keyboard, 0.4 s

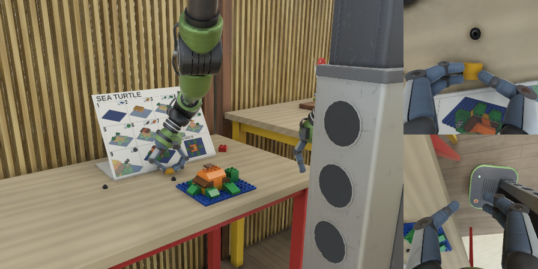R 308 361 888, 0 100 -1, 56 -1 -83, 42, tips 0 -30 145, 12 30 147, -12 29 146. L -115 428 1067, 0 100 0, -95 0 -31, 21, tips 0 20 128, 12 -18 130, -12 -18 130. Base. Camera 438, 0 27 96, 100 1 0

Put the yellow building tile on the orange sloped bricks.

L> d37 r37 s30 e18 x15 thumb 0 -1 0 index 0 1 0 middle 0 1 0
